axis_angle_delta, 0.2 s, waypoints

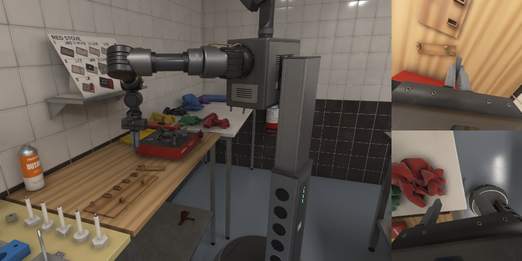R 403 -381 133, 16 -7 -98, -93 -34 -13, 76. L 470 420 117, -2 8 -100, 89 46 2, 7. Camera -444 1059 513, 62 -73 -30, -77 -64 -2

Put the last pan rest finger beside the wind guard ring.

right position: 0.0 0.0 0.0
left position: 2.6 -5.3 0.9; rotation: 0.06 0.00 -1.00 18.0; gripper: 0.0
